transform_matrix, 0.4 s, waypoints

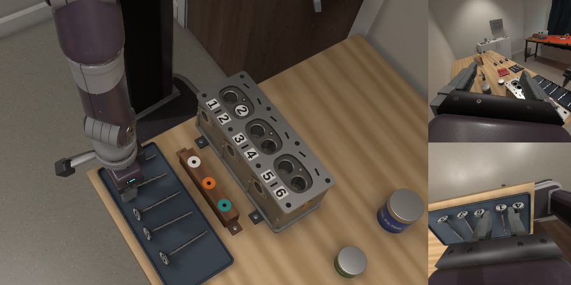R 346 -332 56, 0 -1 -100, -99 10 0, 37. L 407 96 354, 83 -56 -7, -55 -77 -32, 94. Camera 726 -488 927, -35 35 -87, 62 78 7
right matrix: -0.103 -0.995 0.002 0.346 -0.995 0.103 -0.006 -0.332 0.006 -0.003 -1.000 0.056; gripper: 0.037
left matrix: -0.122 -0.547 0.828 0.407 -0.308 -0.772 -0.556 0.096 0.944 -0.323 -0.074 0.354; gripper: 0.094

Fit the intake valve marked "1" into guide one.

right matrix: -0.119 -0.993 0.001 0.344 -0.993 0.119 -0.005 -0.330 0.005 -0.001 -1.000 0.024
